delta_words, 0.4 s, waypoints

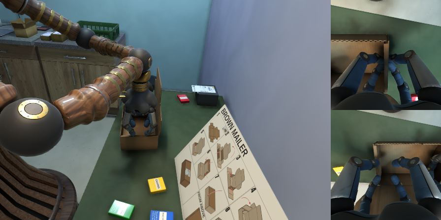R -67 560 704, 0 100 -2, 63 1 77, 56, tips 0 -38 179, 37 0 179, 0 38 179, -38 1 179. L -88 621 898, 0 100 0, -77 0 63, 11, tips 0 18 174, 13 -2 171, 2 -13 172, -15 3 173. Base. Camera 1453, 4 55 83, 100 -6 0

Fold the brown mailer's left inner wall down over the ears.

R left 1 down 9 tipaway 1 open 3t500497501i500500500m500500500r494499502 L right 1 tipaway 0 open 6t500503500i504500501m500497501r497500500 B500500500
